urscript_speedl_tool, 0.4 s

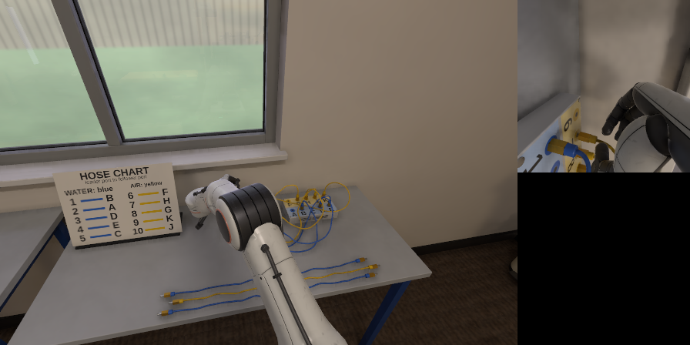R -74 687 817, 74 57 37, -42 -3 90, 5, tips 24 48 155, 25 86 157, 9 61 104, -14 57 94, -31 56 82. Base. Camera 774, 0 56 83, 100 0 0

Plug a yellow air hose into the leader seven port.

speedl(in_tool([-0.002, 0.000, 0.001, 0.00, -0.02, 0.00]), a=5)
rq_move(252)
set_thumb([0.000, 0.009, 0.000])
set_index([0.000, -0.009, -0.001])
set_middle([-0.001, 0.001, 0.003])
set_ring([0.000, 0.000, 0.000])
set_little([0.000, -0.003, 0.007])
set_base([0.000, 0.000, 0.000])
